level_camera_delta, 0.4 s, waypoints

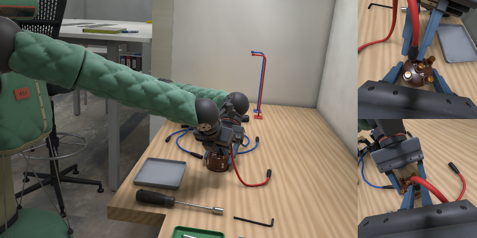R 155 412 977, 38 72 58, 84 0 -54, 17. L 151 456 1007, -31 72 -62, -89 0 45, 71. Camera 486, 2 31 95, 100 -5 0

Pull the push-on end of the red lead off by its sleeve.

R499478500501500499483 L499508500501500500490
